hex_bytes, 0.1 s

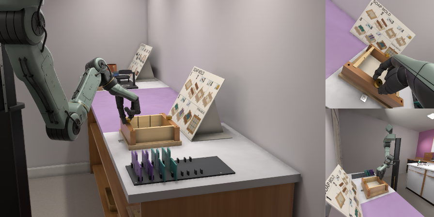R -157 461 1706, 0 100 0, 97 0 25, 0, tips 2 41 149, 37 67 149, 8 55 99, -14 49 88. Base. Camera 559, 0 24 97, 100 1 0

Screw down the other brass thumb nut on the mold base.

800800800800800800FFF8197DD80C7FF81E804800800800800800800800800800
